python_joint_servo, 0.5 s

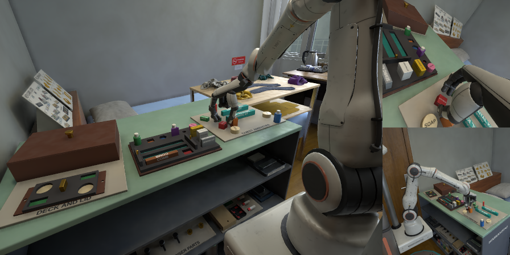R joints 23 10 114 36 46 -96, 603 -103 54, 3 1 -100, 89 45 3, 38, tips 21 37 176, 34 96 178, 9 97 178, -14 57 94, -30 55 85. Torso joints 413. Base. Camera -72 372 419, 81 -38 -44, -44 -90 -5
arm.servo_j([0.408, 0.170, 1.985, 0.633, 0.803, -1.671])
arm.gripper.move(0.038)
arm.move_thumb(0.021, 0.037, 0.176)
arm.move_index(0.034, 0.096, 0.178)
arm.move_middle(0.009, 0.097, 0.178)
arm.move_ring(-0.014, 0.057, 0.094)
arm.move_little(-0.030, 0.055, 0.085)
torso.move(0.413)
base.move(0.000, 0.000, 0.000)

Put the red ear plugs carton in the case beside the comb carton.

arm.servo_j([0.414, 0.197, 1.998, 0.685, 0.780, -1.724])
arm.gripper.move(0.024)
arm.move_thumb(0.021, 0.040, 0.176)
arm.move_index(0.034, 0.089, 0.177)
arm.move_middle(0.009, 0.087, 0.178)
arm.move_little(-0.030, 0.056, 0.084)
